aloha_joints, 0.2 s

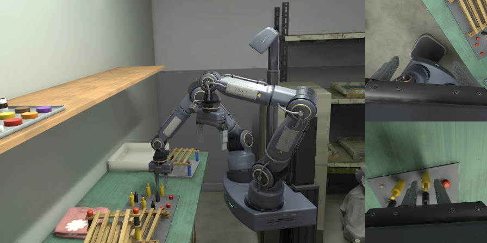R joints -34 47 -47 104 19 40 95, 459 -205 68, 0 0 -100, -93 37 0, 33. L joints -54 -12 -27 95 -23 104 54, 297 242 410, 0 0 -100, 50 -87 0, 110. Torso joints 565. Base. Camera 556 1429 793, -13 -96 -24, -99 14 -4
[-0.941, -0.205, -0.463, 1.664, -0.408, 1.812, 0.947, 1.00, -0.600, 0.825, -0.818, 1.820, 0.335, 0.704, 1.663, 0.30, 0.565, 0.000, 0.000, 0.000]

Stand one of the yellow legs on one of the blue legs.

[-0.941, -0.206, -0.462, 1.665, -0.408, 1.813, 0.948, 1.00, -0.556, 0.869, -0.778, 1.826, 0.363, 0.644, 1.642, 0.30, 0.565, 0.000, 0.000, 0.000]
